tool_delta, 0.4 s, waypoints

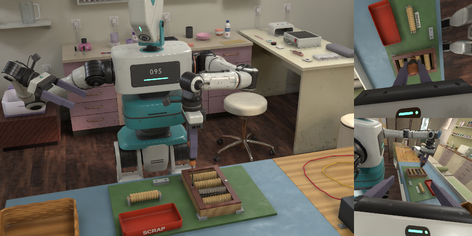R -385 575 1434, 91 40 -13, -11 -7 -99, 128. L 35 721 1279, 0 100 0, -18 0 98, 30. Base. Camera 927, -1 42 91, 100 3 0

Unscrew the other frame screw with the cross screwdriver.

R501501500500500500500 L500499504501500479470 B500500500
